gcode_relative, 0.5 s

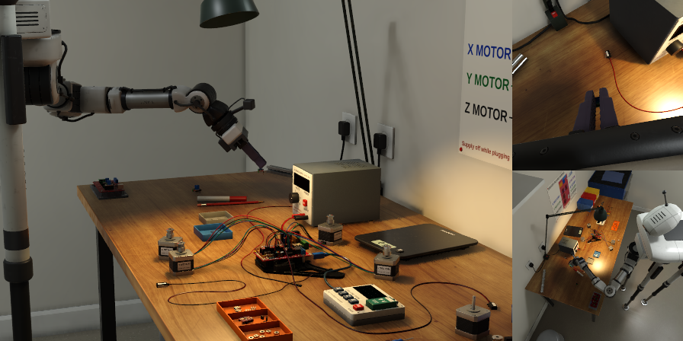R 803 -116 108, 49 -46 -74, -68 -74 1, 8. Base. Camera -620 -1679 548, 65 73 -21, 74 -67 0

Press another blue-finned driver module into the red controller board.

G91 G1 X0.0 Y0.0 Z0.0 A0.0 B0.0 C0.0 S0.0
M100 (base) -0.4 54.1 -2.2
